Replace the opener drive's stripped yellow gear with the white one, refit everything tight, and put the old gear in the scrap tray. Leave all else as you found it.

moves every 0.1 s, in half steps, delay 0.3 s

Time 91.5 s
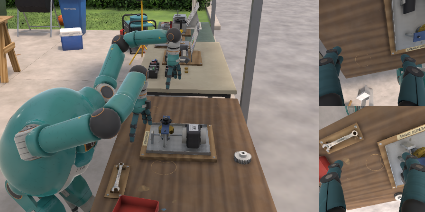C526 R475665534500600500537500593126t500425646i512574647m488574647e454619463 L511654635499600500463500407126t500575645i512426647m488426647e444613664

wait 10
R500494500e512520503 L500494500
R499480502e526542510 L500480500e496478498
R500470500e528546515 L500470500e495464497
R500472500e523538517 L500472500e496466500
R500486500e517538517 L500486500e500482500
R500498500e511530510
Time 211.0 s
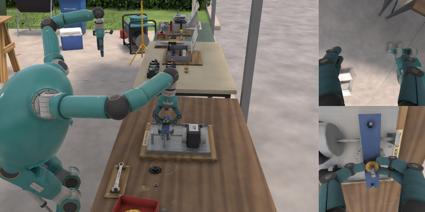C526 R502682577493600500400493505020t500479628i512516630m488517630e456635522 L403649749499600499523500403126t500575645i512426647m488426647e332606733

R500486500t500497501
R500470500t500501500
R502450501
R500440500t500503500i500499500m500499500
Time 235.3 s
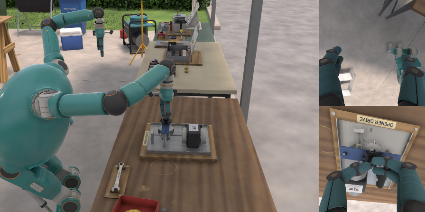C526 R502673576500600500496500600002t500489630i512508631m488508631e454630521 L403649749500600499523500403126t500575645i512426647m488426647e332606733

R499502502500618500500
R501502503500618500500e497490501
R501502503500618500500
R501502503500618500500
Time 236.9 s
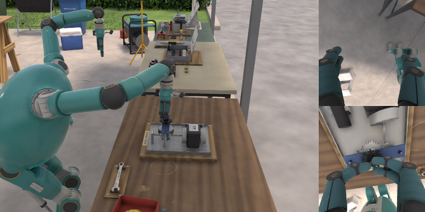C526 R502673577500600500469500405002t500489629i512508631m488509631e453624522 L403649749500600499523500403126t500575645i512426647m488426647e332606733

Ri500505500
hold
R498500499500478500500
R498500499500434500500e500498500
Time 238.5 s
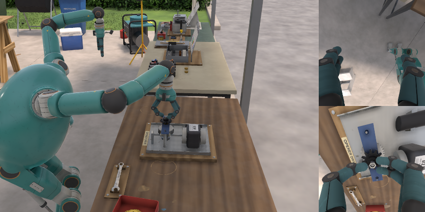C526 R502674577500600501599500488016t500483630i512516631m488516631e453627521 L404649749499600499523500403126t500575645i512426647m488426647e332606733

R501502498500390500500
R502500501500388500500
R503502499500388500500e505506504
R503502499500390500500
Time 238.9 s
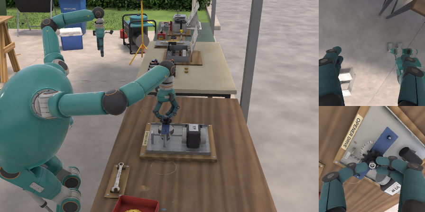C526 R502674577500600501575500566016t500483630i512516631m488516631e453629521 L404649749500600499523500403126t500575645i512426647m488426647e332606733

R500502500500390500500e503500504
R502502501500390500500
R502500501500388500500
R502502501500388500500
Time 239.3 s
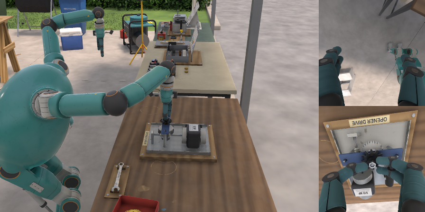C526 R502674576500600500502500600016t500483630i512516631m488516631e454631521 L403649749499600499523500403126t500575645i512426647m488426647e332606733

R501500503500388500500e503504504
R501500503500388500500
R501500503500388500500t500506500i500494500m500494500
R500502500500388500500e500500500
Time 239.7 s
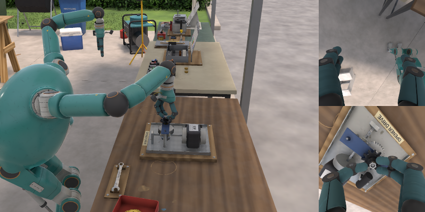C526 R502674577500600500427500569016t500483630i512516631m488516631e455632522 L403649749499600499523500403126t500575645i512426647m488426647e332605733

R500502500500410500500
R500500500500454500500t500504500i500500499m500494499
Rt500498500m500494500
hold
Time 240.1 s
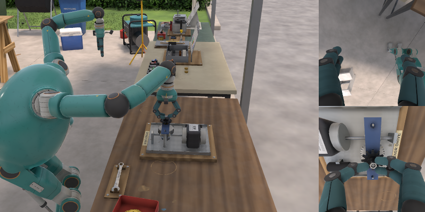C526 R503675577500600499400500492009t500487630i512513631m488513631e455633522 L403649749499600499523500403126t500575645i512426647m488426647e332606733

Rt500500499i500498500m500499499
R500500500500522500500t500504498i500496499m500499498
R501500498500564500500
R501500498500598500500i500498499
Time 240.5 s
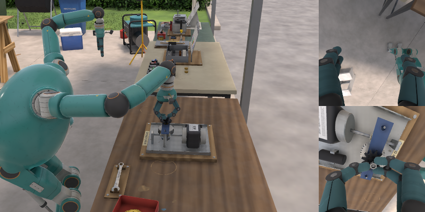C526 R502675577500600499404500472006t500487630i512512630m488508632e455633522 L403649749500600499523500403126t500575645i512426647m488426647e332606733

R501500498500610500500i500498499m500498499e495494496
R499500497500610500500
R498500499500610500500t500503498i500497499m500497498
R498500499500612500500t500504498
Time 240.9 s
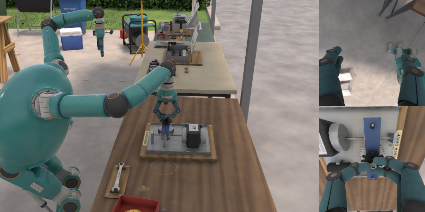C526 R503675577500600499401500513003t500489629i512511630m488508631e455633522 L404649749500600499523500403126t500575645i512426647m488426647e332606733

R498500499500612500500i500497498m500497498e498492499
R497500501500612500500
R497500501500610500500t500505497i500496498m500497498
R497500501500610500500m500497499e496488498
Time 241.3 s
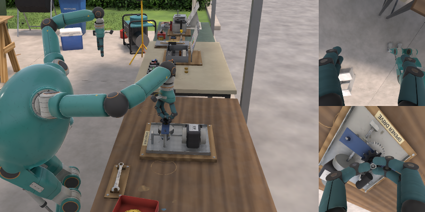C526 R502675576500600500443500582003t500489629i512510630m488507630e454632521 L404649749499600499523500403126t500575645i512426647m488426647e332606733

R498498504500612500500
R498498504500612500500
R498500504500612500500
R500500504500610500500
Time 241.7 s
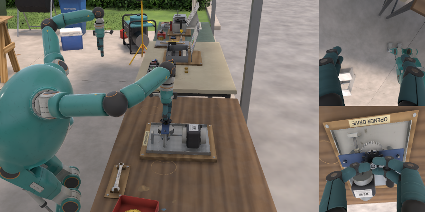C526 R502675576500600500523500597002t500489629i512510630m488507630e454630521 L404649749499600499523500403126t500575645i512426647m488426647e332606733

R500500504500612500500e500488504
R500500504500612500500
R503500504500612500500
R503500504500612500500
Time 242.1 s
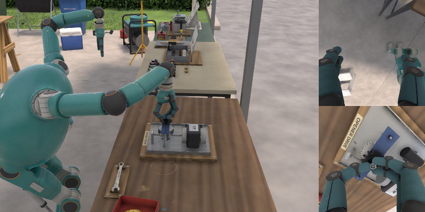C526 R501675576500600501587500549002t500489629i512509630m488507630e453630521 L403649749500600499523500403126t500575645i512426647m488426647e332606733

R503500504498612499500e498490504
R503500504498610499500
R503500504500610500500
R504500502500612500500e500492504
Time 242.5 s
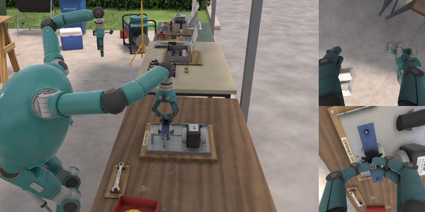C526 R501675577500600501594500467001t500489629i512509630m488507630e453628521 L403649749500600499523500403126t500575645i512426647m488426647e332606733

R504500502500612500500
R504500500500612500500t500503499i500499500m500498499
R504500500500612500500t500501500i500499500m500499500e498490504
R503500499500590500500t500498500i500501500m500501500
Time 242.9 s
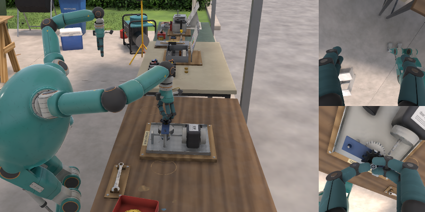C526 R502675577501600500540500408001t500490629i512509630m488507630e453626521 L403649749500600499523500403126t500575645i512426647m488426647e332606733

R503500499500546500500t500497500i500503500m500503500
Rt500496499i500504499m500504499
Rt500495500i500506500m500508500
R500500500500500500500t500497500i500505500m500508499
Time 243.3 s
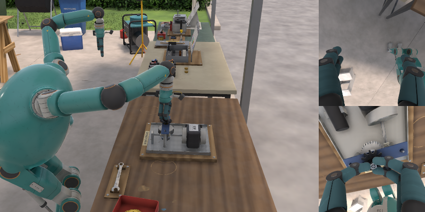C526 R502675577501600500464500407003t500489629i512510630m488508631e452624522 L403649749500600499523500403126t500575645i512426647m488426647e332606733

Ri500503501m500506500
Rm500502500
R500500500500478500500t500499501m500499501
R498500499500432500500
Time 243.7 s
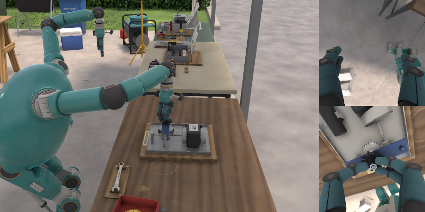C526 R502675577501600500458500409014t500484629i512515630m488515630e452624522 L403649749499600499523500403126t500575645i512426647m488426647e332606733

R497500501500396500500m500499500
R498500499500382500500e501504498
R498500499500380500500
R498500499500380500500
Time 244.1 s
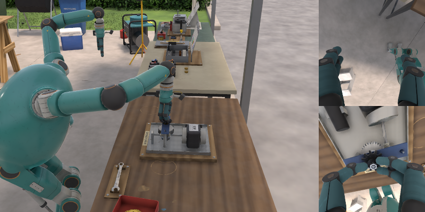C526 R502675577501600500480500402016t500483630i512516630m488516631e453625522 L403649749500600499523500403126t500575645i512426647m488426647e332606733

R499500497500382500500
R500498500500380500500e502504501
R499500497500382500500
R499500497500382500500
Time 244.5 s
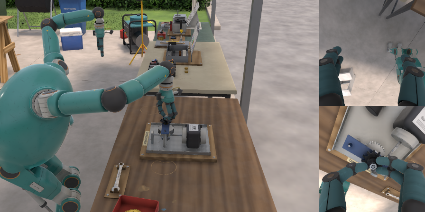C526 R502675577501600500563500422016t500483630i512516630m488516631e453627521 L403649749500600499523500403126t500575645i512426647m488426647e332605733

R499500497500382500500e501506498
R500500500500382500500
R503500499500382500500
R503500499500380500500e505504504
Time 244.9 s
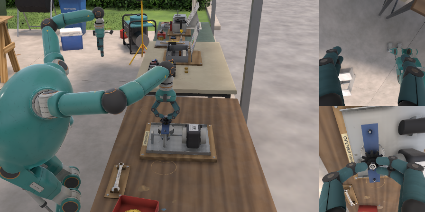C526 R502675577500600500600500500016t500483630i512516630m488516631e453628521 L403649749499600499523500403126t500575645i512426647m488426647e332606733

R501500498500380500500
R501500498500382500500
R502502501499382502500e501504503
R504500502500380500500
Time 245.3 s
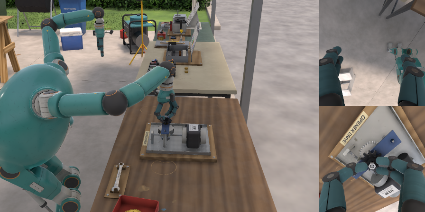C526 R502675577500600500563500578016t500483630i512516630m488516631e454630521 L403649749500600499523500403126t500575645i512426647m488426647e332605733

R502498501500380500500
R500498500500382500500
R501500503500382500500e503504504
R501502503500382500500
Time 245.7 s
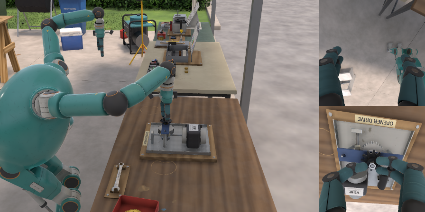C526 R502675577500600500479500598016t500483630i512516630m488516631e454631521 L404649749499600499523500403126t500575645i512426647m488426647e332606733

R502500501500382500500t500505500i500495500m500495500
R502500501500382500500e503504504
R499500502500404500500t500505500i500495500m500495500
R499500502500450500500t500504500i500499500m500495500
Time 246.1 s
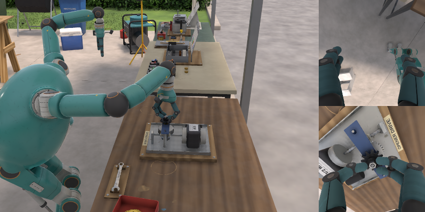C526 R502675577500600500411500545016t500483630i512516630m488516631e455632522 L403649749500600499523500403126t500575645i512426647m488426647e332605733

R500498500500486500500t500504500i500501500m500495500
Rt500498499m500495500
R500500500t500500499i500499500m500499500
R500500500500522500500t500502498i500497499m500499499
